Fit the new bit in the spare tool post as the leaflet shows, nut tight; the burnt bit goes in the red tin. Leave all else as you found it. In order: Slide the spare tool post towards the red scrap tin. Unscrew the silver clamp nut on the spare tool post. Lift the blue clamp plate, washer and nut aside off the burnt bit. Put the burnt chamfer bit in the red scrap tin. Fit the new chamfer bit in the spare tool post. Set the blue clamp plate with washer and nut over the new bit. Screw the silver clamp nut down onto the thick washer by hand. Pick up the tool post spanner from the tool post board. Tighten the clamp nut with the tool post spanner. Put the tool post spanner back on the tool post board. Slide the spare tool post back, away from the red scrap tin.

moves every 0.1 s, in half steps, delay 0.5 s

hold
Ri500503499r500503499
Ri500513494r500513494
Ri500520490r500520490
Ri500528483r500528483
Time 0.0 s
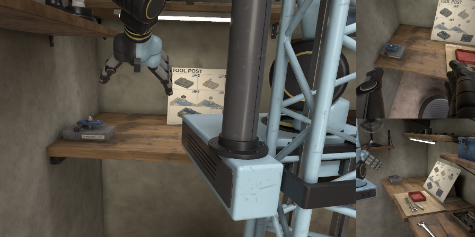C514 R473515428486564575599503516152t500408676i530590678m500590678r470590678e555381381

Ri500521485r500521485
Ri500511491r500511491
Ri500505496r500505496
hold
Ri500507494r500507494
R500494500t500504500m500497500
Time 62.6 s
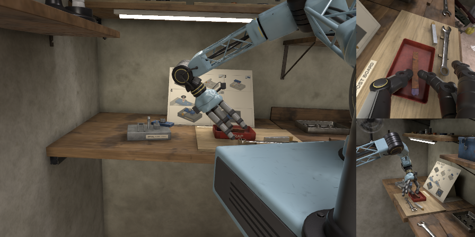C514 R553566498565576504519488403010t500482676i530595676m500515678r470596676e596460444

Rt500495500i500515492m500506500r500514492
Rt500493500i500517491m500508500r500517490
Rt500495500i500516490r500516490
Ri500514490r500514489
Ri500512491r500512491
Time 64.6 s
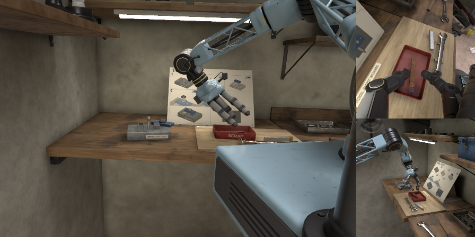C514 R554554498564577504523486404026t500474676i530624657m500524678r470623659e598454441

R534500494474454521500
R534500494474454522500
R534500494476452522500
R534500494478452521500
R532500494481450522500
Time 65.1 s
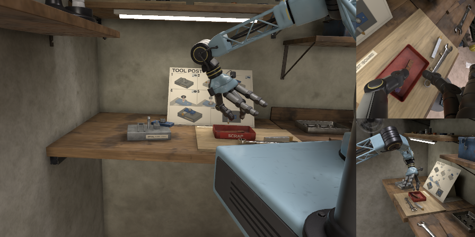C514 R561553497550587503558469425032t500471676i530624657m500527678r470623659e615451436

R535502496482450522500e574530470
R535502496484450521500e574536470
R534502494487450522500
R532500494489448523500
R534502494491448522500
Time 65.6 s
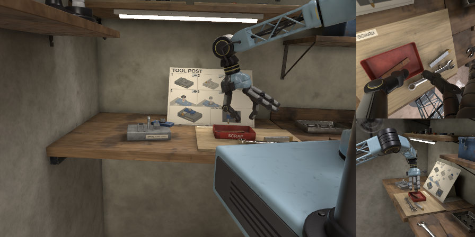C514 R569553495532595501589470465032t500471676i530624657m500527678r470623659e634454429

R535502496493448522500
R535504496493448522500
R532502494496448523500
R532502494498448522500e558558466
R534502494500448523500
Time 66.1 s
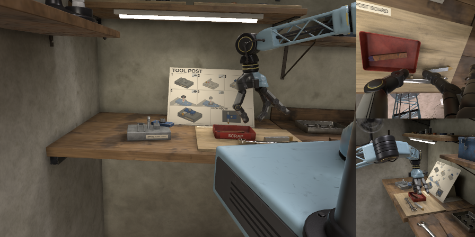C514 R578553494513599499598487513032t500471676i530624657m500527678r470623659e653462421

R535502496502448523500
R535502496505448524500
R532502494507450523500
R534504494509450524500
R534504494511450524500
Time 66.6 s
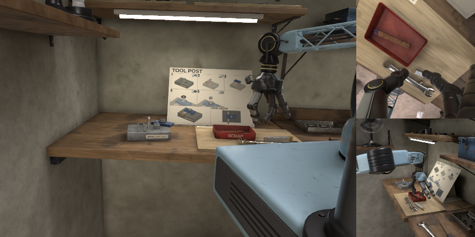C514 R586554493494600497582506558032t500471676i530624657m500527678r470623659e668473412

R532502494513450523500
R532502494515450524500
R533504496517450523500
R533504496517452523500e519574471
R530506495519456523500
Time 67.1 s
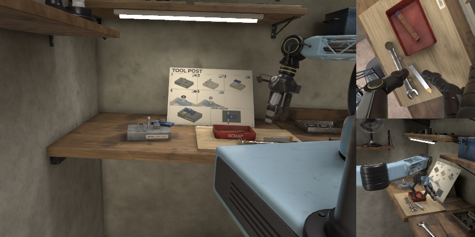C514 R595555491475597496544515589032t500471676i530624657m500527678r470623659e680489403

R528512496518460521500
R519528495514472514500
R508546499507486506500
R502540499501496502500
R502518499
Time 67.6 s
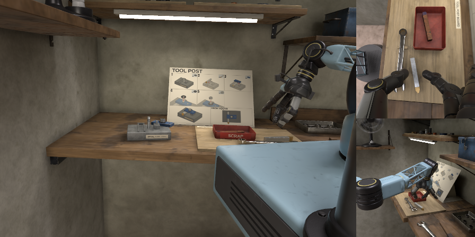C514 R603555490457590494498505600032t500471676i530624657m500527678r470623659e687506394

hold
hold
R502518499t500501500m500499500r500502498
R504534500m500498500
R504528500t500506498i500498502m500491497r500501499
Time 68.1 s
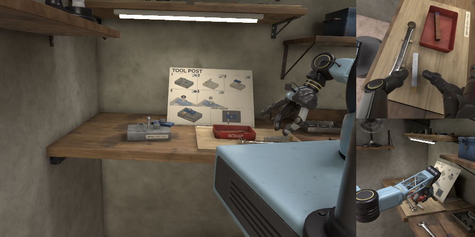C514 R606563489450586493480496598032t500471676i530624657m500527678r470623659e689519390

R502510499t500501500i500500499m500498500r500503498
Rt500504499i500499500m500495499r500502498
Rt500508498i500496504m500488497r500499501
Rt500501500i500502499m500499500r500501499
R500504500t500498501m500505501r500501499
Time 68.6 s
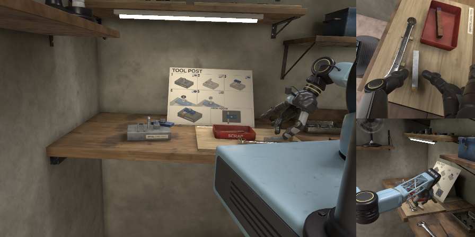C514 R607567490450586493481497598030t500472676i530624657m500525678r470622659e689521390

R500510500
R500512500m500505501r500504497
R500512500m500502501
R498512501r500502498
R500500500
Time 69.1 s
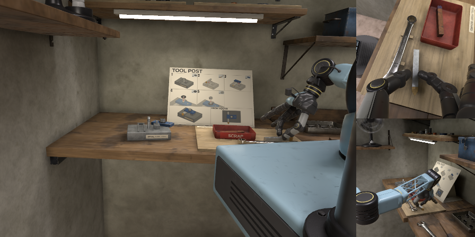C514 R607568489450586493481497598015t500478675i530623658m500517676r470623659e689521389

hold
hold
hold
hold
Rt500499501
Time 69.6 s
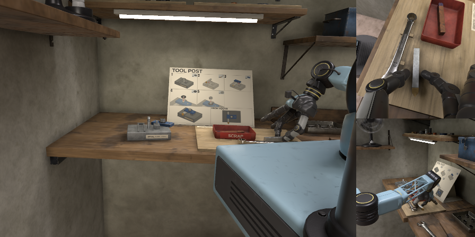C514 R607570489450586493481497598025t500475675i530625657m500524678r470625657e689522389

hold
R498500501t500503500m500496500
Rt500505500m500495500
Rt500505500m500495500
Rt500505500m500495500
Rt500505500m500495500
Rt500505500m500495500
Rt500501500m500497499
Rt500507497i500497502m500487495r500496503
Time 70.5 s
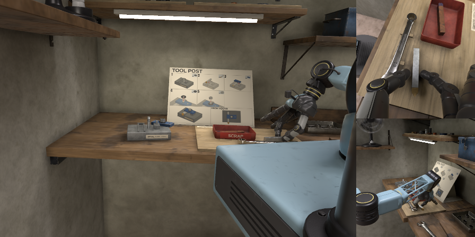C514 R607570490450586493481497598021t500477676i530625657m500521678r470624657e689522390

Rt500514494i500494505m500477489r500493506
Rt500518492i500493506m500472486r500492506
Rt500512495i500492506m500481492r500492506
Rt500507497i500492506m500489495r500492506
Ri500492506r500492505
Ri500492505m500488495r500492505
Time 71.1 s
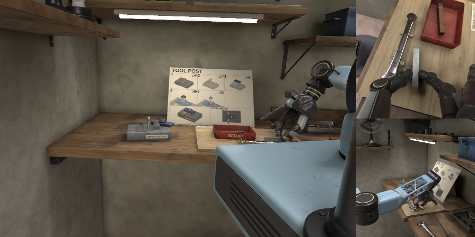C514 R607570490450586493481497598011t500481676i530623659m500516678r470622659e689522389

Ri500492505r500492505
Ri500492505r500492505
Ri500492505r500492505
Rt500510496m500484493r500491504
Rt500512495i500497501m500481492r500493504
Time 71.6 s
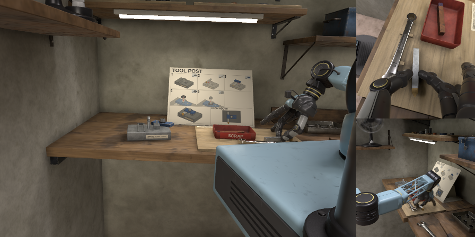C514 R607570490450586493481497598011t500482676i530612668m500516678r470610668e689522390

Rt500513494i500499500m500479490r500493503
Rt500515494i500499500m500476489r500493503
Rt500516493i500497501m500474487r500494503
Ri500496501r500494503
Ri500496501
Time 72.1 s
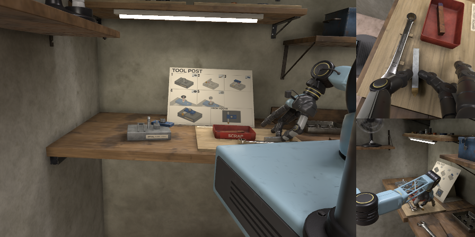C514 R607570490450586494481496598011t500482675i530600675m500516678r470602673e689522389

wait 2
R499498498
R499494498
R500476500
R500452500
R498436501
R496432500500502500500t500515494m500477489
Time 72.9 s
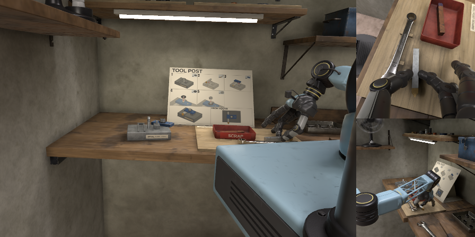C514 R607570490450587494481495598010t500482675i530594676m500515677r470600674e689522389

R476444498499510498500t500516493m500474488
R447462496499524498500
R418480492499536498500
R400492490499546498500e498482505
R394496491499550498500
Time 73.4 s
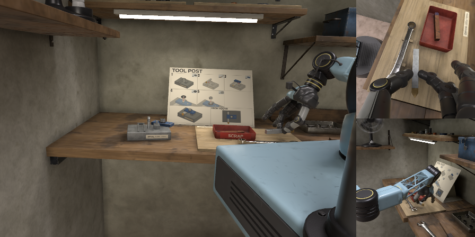C514 R607560489450586494481496598010t500482675i530594676m500515677r470595676e689517390

R392498491500550500500
R394498491500548500500
R398500491500546500500e477462536
R401498492502544499500
R405500491502542499500
